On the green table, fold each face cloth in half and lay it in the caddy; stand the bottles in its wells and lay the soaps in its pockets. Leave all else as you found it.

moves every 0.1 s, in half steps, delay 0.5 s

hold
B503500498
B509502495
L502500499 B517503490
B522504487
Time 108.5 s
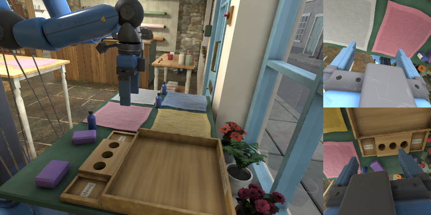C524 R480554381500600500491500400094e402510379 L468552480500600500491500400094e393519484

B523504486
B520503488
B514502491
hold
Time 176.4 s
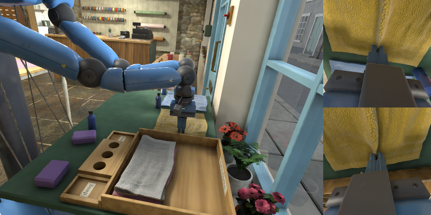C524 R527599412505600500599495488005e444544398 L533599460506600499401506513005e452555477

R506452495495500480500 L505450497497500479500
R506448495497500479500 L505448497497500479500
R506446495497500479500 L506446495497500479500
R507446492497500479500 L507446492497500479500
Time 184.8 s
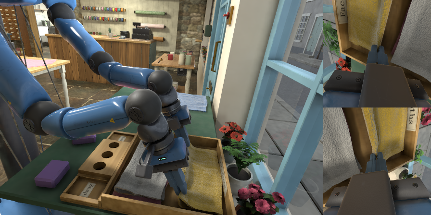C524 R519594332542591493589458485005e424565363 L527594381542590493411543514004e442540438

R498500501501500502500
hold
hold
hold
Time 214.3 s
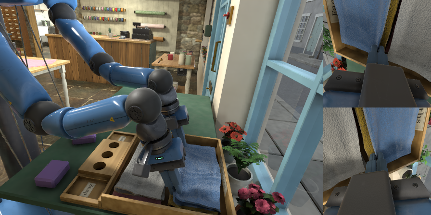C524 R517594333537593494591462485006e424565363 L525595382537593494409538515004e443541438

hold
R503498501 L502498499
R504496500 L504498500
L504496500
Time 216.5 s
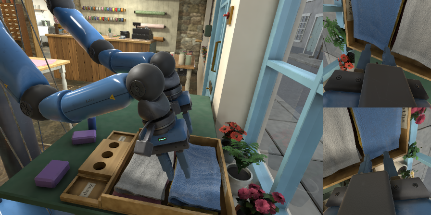C524 R518581333537593494591462485030e425552363 L526581382537593494409538515029e444528438

R500456500e502456499 L498456501e500456500
R500454500e502456499 L498454501e500456500
R500454500e502456499 L500456500e502456499
R498458501e500458500 L500460500e502456499
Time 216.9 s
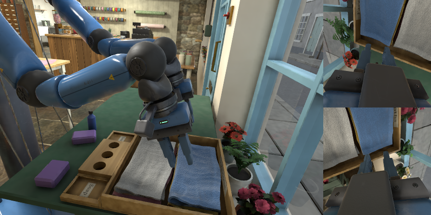C524 R518570332537593494591462485030e425540363 L526570382537593494409538515029e444516438

R498458501e500458500 L500456500e502456499
R500458500e500458500 L500456500e500456500
R500466500e500460500 L498466501e500458500
R500478500e498468501 L498478501e500466500
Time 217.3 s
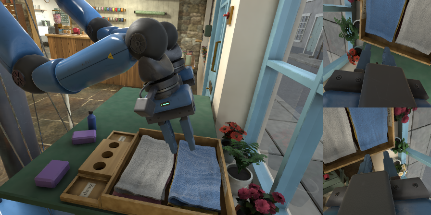C524 R518560332537593494591462485030e425531363 L526560382537593494409538515029e444506438

R498490501
hold
R500498500
L502496499
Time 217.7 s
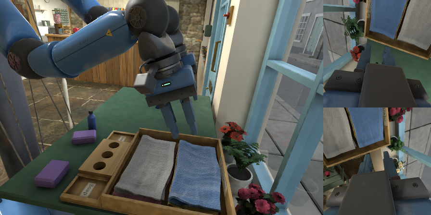C524 R518552333537593494591462485030e425524363 L526552382537593494409538515029e444499438

hold
hold
R494500505 L497498508
R486504509501500502503 L496500515499500503503
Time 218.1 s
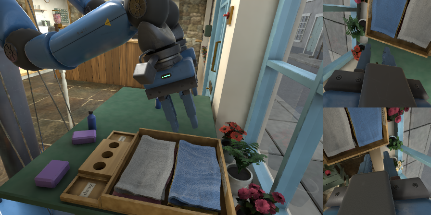C524 R517549333537593494591462485030e425520363 L526550382537593494409538515029e443495438

R474512519 L492504530500500504500
R459516530500500504505 L488506545501500506506
R444524544501500506500 L485510562501500506500
R433528554503500505508 L483512577502498508503
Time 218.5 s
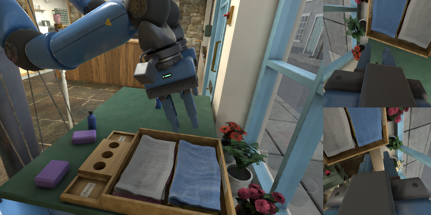C524 R518549333537593494591462485030e425520363 L526549382537593494409538515029e444495438

R424532560501500506500 L479518585502498510500
R424530563501500506503 L479518585502500510503
R427530566502500508500 L480520585502500510500
R427532566502500508500 L480520585502500510503
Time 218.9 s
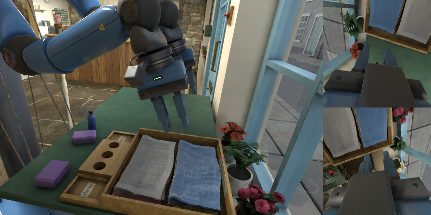C524 R510552337535594494592465485033e418526367 L524550389534594494407535515035e441505445

R427530566502500508500 L480522585502500510500
R428528567502500508505 L480522585502500510500
R429528569502500508500 L480522585502500510500
R430526571502500508503 L479524583502500510505
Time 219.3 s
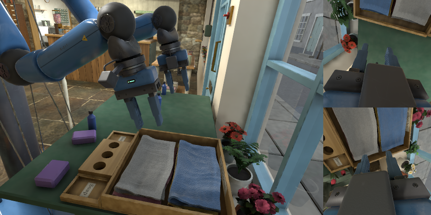C524 R496558349532595495594468485041e407534373 L520554406529596495405529515041e439514453

R430526571502500510500 L479526583502500510500
R432526572503500512500 L479528583502498510500
R433524574504498514500 L479530583502498510500
R434522576504498514505 L479532581502500510504
